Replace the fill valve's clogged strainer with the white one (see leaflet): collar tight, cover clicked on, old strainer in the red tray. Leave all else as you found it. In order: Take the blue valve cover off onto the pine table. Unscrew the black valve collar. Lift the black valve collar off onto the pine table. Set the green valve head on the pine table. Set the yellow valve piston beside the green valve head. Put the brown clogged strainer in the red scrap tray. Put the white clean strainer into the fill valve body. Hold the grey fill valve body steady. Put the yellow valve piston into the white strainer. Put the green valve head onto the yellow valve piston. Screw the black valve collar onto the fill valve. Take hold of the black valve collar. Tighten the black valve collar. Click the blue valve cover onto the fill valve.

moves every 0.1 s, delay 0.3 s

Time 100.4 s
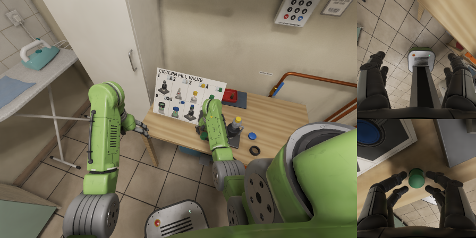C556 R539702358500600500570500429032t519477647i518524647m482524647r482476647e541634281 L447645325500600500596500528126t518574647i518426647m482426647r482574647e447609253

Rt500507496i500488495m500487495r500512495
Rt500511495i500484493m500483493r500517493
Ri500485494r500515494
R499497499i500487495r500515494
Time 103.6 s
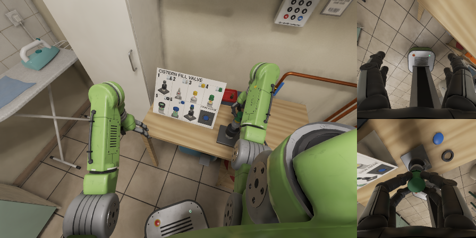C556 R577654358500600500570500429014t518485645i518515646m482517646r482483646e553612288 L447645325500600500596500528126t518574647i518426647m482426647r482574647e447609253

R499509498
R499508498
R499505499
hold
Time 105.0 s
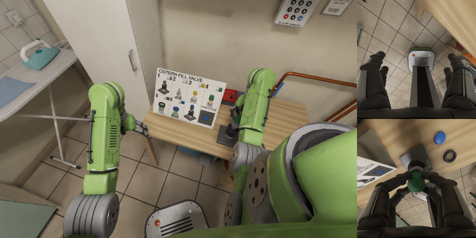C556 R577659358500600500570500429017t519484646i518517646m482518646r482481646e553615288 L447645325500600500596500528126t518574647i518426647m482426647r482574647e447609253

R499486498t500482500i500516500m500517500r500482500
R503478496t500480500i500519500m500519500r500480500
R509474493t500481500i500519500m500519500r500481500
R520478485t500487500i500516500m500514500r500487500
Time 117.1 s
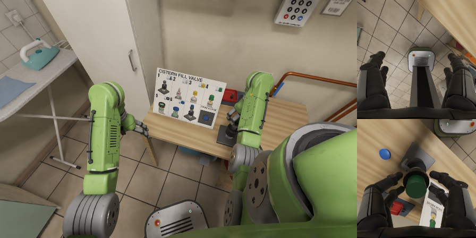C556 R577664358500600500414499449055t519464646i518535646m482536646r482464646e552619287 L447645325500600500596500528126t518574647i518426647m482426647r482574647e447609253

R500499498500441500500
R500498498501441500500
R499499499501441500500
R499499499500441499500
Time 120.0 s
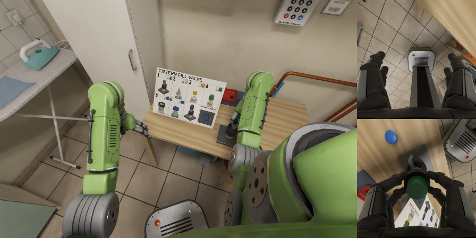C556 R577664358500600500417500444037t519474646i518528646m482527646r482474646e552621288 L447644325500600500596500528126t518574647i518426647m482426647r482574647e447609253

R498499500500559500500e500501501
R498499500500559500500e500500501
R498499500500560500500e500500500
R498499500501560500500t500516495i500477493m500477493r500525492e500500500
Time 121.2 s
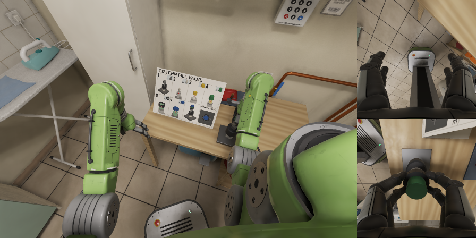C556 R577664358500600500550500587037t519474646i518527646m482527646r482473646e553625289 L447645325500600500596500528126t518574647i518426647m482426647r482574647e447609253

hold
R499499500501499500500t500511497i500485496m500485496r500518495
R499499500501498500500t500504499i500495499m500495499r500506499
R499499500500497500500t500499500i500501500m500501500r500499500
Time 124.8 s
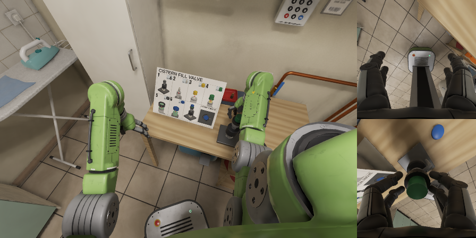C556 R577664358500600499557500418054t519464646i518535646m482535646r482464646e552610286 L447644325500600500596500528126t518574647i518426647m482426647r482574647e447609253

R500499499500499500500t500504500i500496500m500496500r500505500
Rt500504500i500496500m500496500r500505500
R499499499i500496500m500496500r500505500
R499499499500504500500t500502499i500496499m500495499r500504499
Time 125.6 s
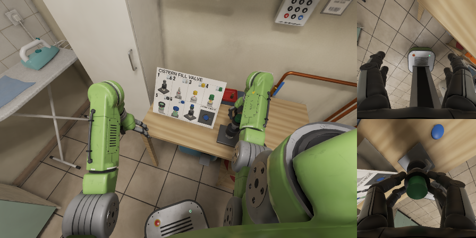C556 R577664358500600500545500411040t518473646i518529646m482530646r482473646e552610286 L447644325500600500596500528126t518574647i518426647m482426647r482574647e447609253

R499499499500561500500t499522491i500466486m500466486r500533485
R499499499500560500500t499518493i500470488m500470488r500529488
R498499499500560500500t499516494i500472490m500473490r500527490
R498499499500560500500t499516495i500474491m500474491r500525491
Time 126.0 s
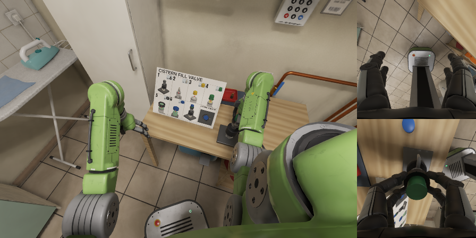C556 R577664358500600500460500408037t519475645i518528646m482527646r482474646e552615287 L447644325500600500596500528126t518574647i518426647m482426647r482574647e447609253

R498499499500560500500t499515495i500475491m500476491
R498499500500560500500m500476492r500525491
R498499500500560500500i500475492r500524491
R498499500500560500500
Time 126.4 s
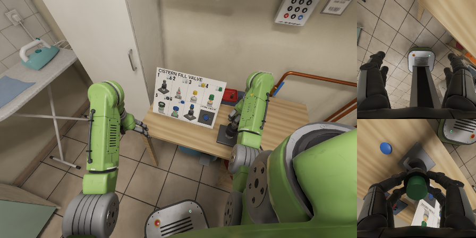C556 R577664358500600500407500463038t519474645i518528646m482527646r482474646e552619287 L447644325500600500596500528126t518574647i518426647m482426647r482574647e446609253

R498499500500560500500r500525491
R499499500500560500500t500517494i500475491r500526490e501504503
R499499500500560500500e500499501
R499499500501560500500m500475491r500527490e500499501
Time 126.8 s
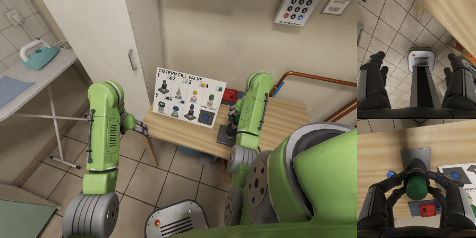C556 R577664358500600500420500560038t519473646i518527646m482527646r482473646e553625289 L447644325500600500596500528126t518574647i518426647m482426647r482574647e447609253

R499499500501560500500e500500501
R499499500501559500500e500501501
R499499500500560500500e500500500
R499499500500560500500
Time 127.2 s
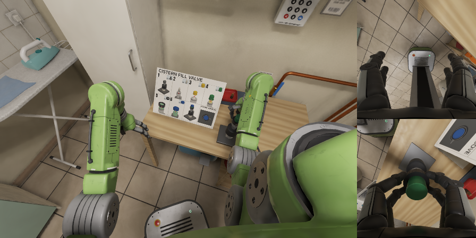C556 R577664358500600500497500600037t519474645i518527646m482527646r482473646e553625289 L447644325500600500596500528126t518574647i518426647m482426647r482574647e447609253

R499499500501560500500
R499499500501556500500
R499499500500535500500
R499499500500513500500
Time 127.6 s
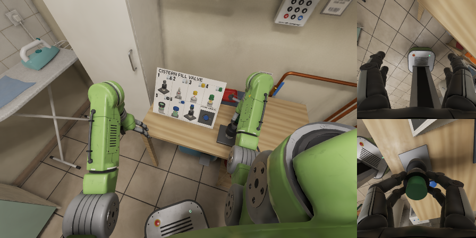C556 R577665358500600500576500565037t519474645i518527646m482527646r482473646e553627289 L447644325500600500596500528126t518574647i518426647m482426647r482574647e447609253

hold
hold
R499498500501498500500t499513496i501481494m501481494r501521493
R499498500501497500500t500504499i500493499m500493499r500507499
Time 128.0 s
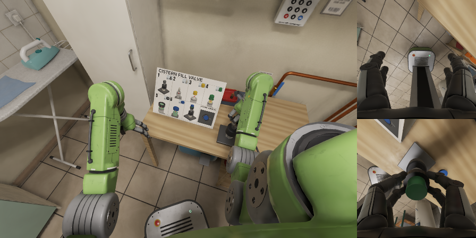C556 R577665358500600500593500538037t519474645i518527646m482527646r482473646e553628290 L447644325500600500596500528126t518574647i518426647m482426647r482574647e447609253

Rt500499500i500501500m500501500r500499500
Rt500499500i500501500m500501500r500499500
R499499500500499500500t500499500i500502500m500501500r500499500
R499499500500495500500t500498500i500502500m500502500r500498500
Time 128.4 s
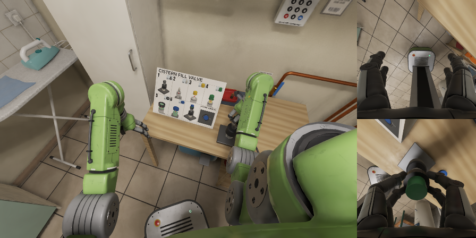C556 R577664358500600500592500539041t519472646i518528646m482529646r482471646e553628290 L447644325500600500596500528126t518574647i518426647m482426647r482574647e447609253

R499499499500474500500t500495500i500505500m500505500r500495500
R499499499500452500500t500494500i500505500m500506500r500494500
R499499498500443500500r500494500
R500499498500441500500i500503500m500502500r500497500
R500499499500441500500t499499500r500499500
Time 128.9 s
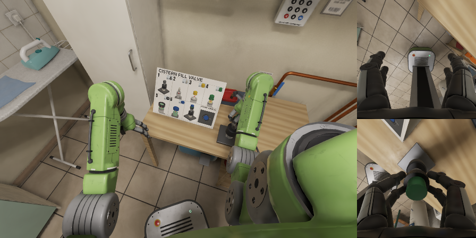C556 R577664358500600500584500554045t519470646i518531646m482531646r482469646e553627289 L447644325500600500596500528126t518574647i518426647m482426647r482574647e447609253

R500499499500441500500t499499501
R499499499500441500500
R499499499500440500500r500501500
R499499499500440500500
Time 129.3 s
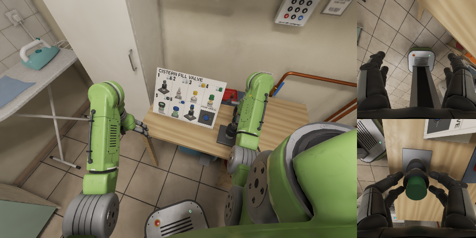C556 R577664358500600500502500600054t519465646i518535646m482535646r482464646e553623288 L447644325500600500596500528126t518574647i518426647m482426647r482574647e447609253

R500499498500441500500
R500499498500441500500
R499499499500441500500
R499499499500441500500
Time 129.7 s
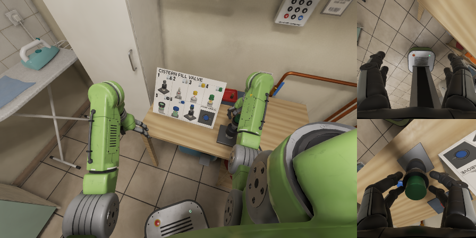C556 R577664358500600500431500572055t518464647i518535646m482535646r482464646e553620288 L447644325500600500596500528126t518574647i518426647m482426647r482574647e447609253

R499499499500441500500
R500499499501441500500
R500499499501440500500
R500499498500441500500
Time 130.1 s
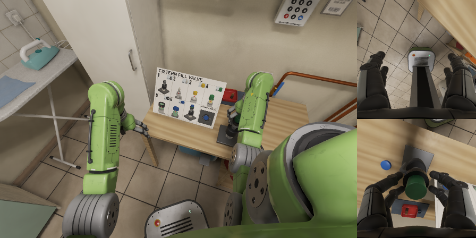C556 R577664358500600499400499492055t518464647i518535646m482535646r482464646e552616287 L447644325500600500596500528126t518574647i518426647m482426647r482574647e447609253

R499499499500441500500
R499499499500441500500
R499499499501445500500
R500499499501465500500
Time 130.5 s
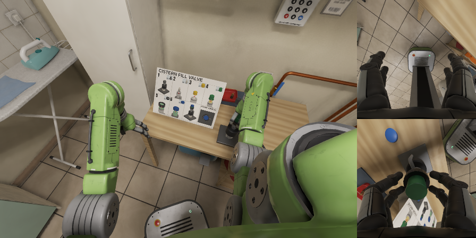C556 R577665358500600499444499417055t518464647i518535646m482535646r482464646e552613286 L447644325500600500596500528126t518574647i518426647m482426647r482574647e447609253

hold
R500499499500498499500
hold
hold
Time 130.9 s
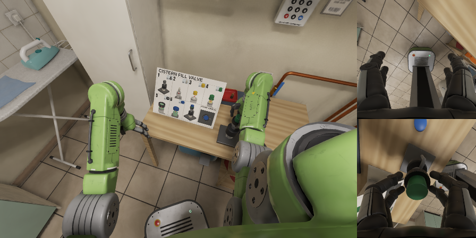C556 R577665358500600500514500401055t518464647i518535646m482535646r482464646e552609286 L447644325500600500596500528126t518574647i518426647m482426647r482574647e447609253

R499499498500499500500t500503500i500498500m500498500r500502500
Rt500505500i500496500m500495500r500505500
R499499499500499500500t500505500
Rt500505500i500496500m500495500r500505500
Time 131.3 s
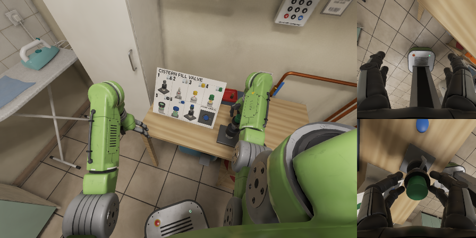C556 R577665358500600500516500401055t518464647i518535646m482535646r482464646e552609286 L447644325500600500596500528126t518574647i518426647m482426647r482574647e447609253

Rt500505500i500496500m500495500r500505500
R500499499500504500500t500504500i500501500r500505500
R500499499500524500500t500506499i500492499m500492499r500508499
R499499499501546500500t500518494i500474492m500475492r500524492
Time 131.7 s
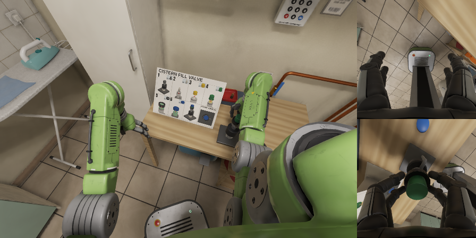C556 R577665358500600499518499402046t518470647i518532646m482531646r482470646e552609286 L447644325500600500596500528126t518574647i518426647m482426647r482574647e447609253

R499499499501556500500t500528488i500460483m500460482r500537483
R499499499500558500500t500526489i500464485m500464484r500533485
R499498499500559500500t500522492i500470489m500470488r500528489
R499498499500559500500t499519493i500473491m500473490r500525491
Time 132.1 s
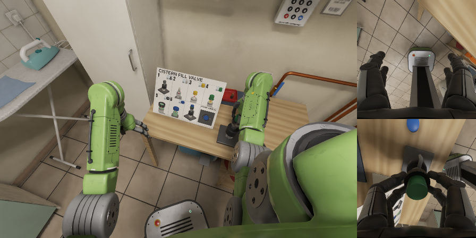C556 R577665358500600500472500404040t519473646i518529646m482528646r482474646e552612286 L447644325500600500596500528126t518574647i518426647m482426647r482574647e447609253

R499498499500558500500t499517494i500475492m500476491r500522492
R499498499500558500500t499516495i500477493m500477493r500521493
R498498499501558500500t499516495i500478494m500478493r500520493
R498498499501558500500
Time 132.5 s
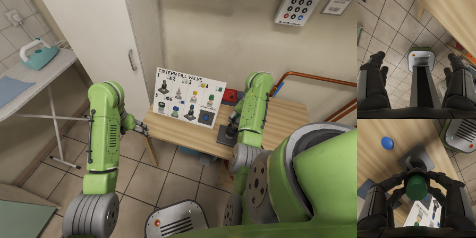C556 R577665358500600499408500460039t519474646i518528646m482527646r482475646e552617287 L447644325500600500596500528126t518574647i518426647m482426647r482574647e446609252

R498498499500559500500
R498498499500559500500
R498498499500558500500
R498498499501558501500
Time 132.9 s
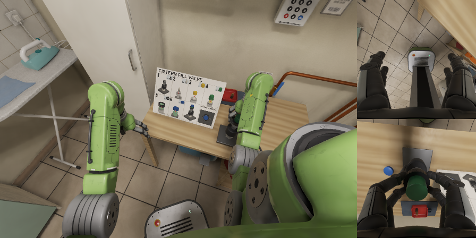C556 R577665358500600500406500534039t519473646i518528646m482527646r482474646e552621287 L447644325500600500596500528126t518574647i518426647m482426647r482574647e446609253

R498498499501558500500e501505503
R498498500500558500500e500500502
R498498500500558500500e500499502
R498498500501557500500e500500501
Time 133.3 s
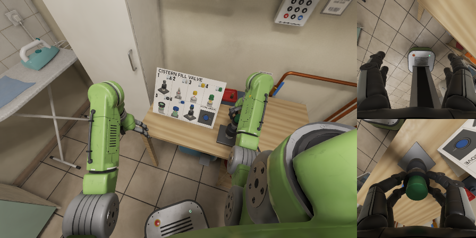C556 R577665358500600500466500594039t519473646i518528646m482527646r482474646e553625288 L447644325500600500596500528126t518574647i518426647m482426647r482574647e446609253

R498498500501551500500
R498498500500543500500
R498498501500531500500
R498498501501521500500
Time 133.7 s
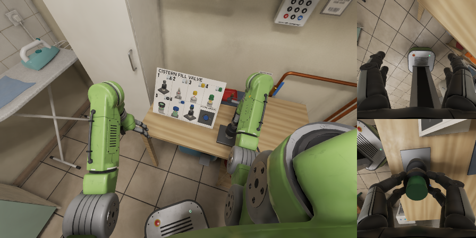C556 R577665358500600500550500587039t519473646i518528646m482527646r482474646e553626289 L447644325500600500596500528126t518574647i518426647m482426647r482574647e446609253

R499498500501512500500
Rt500520494i501477493r501521493
hold
hold
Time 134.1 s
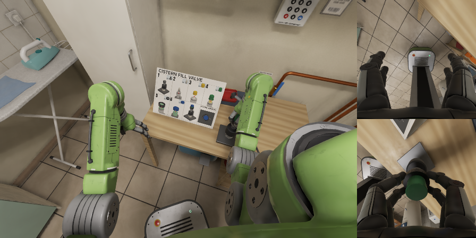C556 R577665358500600500585500552041t518472646i518528646m482526646r482475646e553628289 L447644325500600500596500528126t518574647i518426647m482426647r482574647e446609253

R499498501500496500500t500515496i500482495m500484495r500516495
R499497501500492500500t500505499i500494499m500494499r500505499
R499497501500494500500t500499500i500501500m500501500r500499500
Rt500498500r500499500
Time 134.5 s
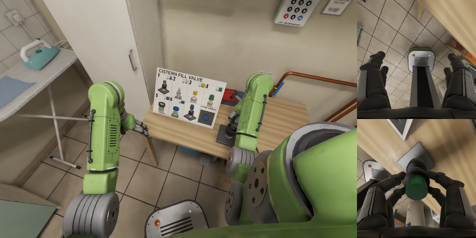C556 R577665358500600500584500554041t518472647i518528646m482526646r482475646e553628289 L447644325500600500596500528126t518574647i518426647m482426647r482574647e447609253

Rt500498500i500501500m500502500r500499500
R499496500500498499500t500498500i500502500m500502500r500499500
R499488500500489499500t500495500i500505500m500506500r500494500
R500479499500480500500t500490500i500511500m500514500r500487500
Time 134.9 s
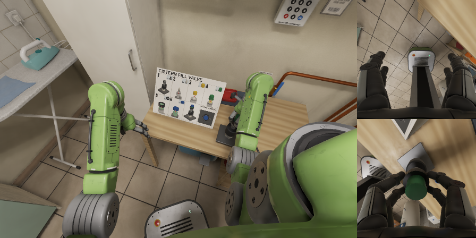C556 R577665358500600500581500558046t518469647i518530646m482528646r482471646e553627289 L447644325500600500596500528126t518574647i518426647m482426647r482574647e446609253

R500471499500473500500t500490499i500511500m500514500r500484499
R503467498500472500500t500493500m500510500r500490500
R518469499500483500500r500496500
R536478499
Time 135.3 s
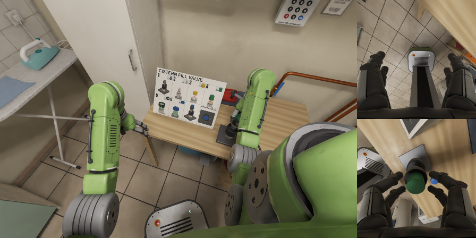C556 R577659358500600500568500573059t518462647i518537646m482536646r482463647e553624289 L447644325500600500596500528126t518574647i518426647m482426647r482574647e447609252

R547498500500502500500
R552518500500504500500r500501500
R547535500500505500500
R539545500500505499500
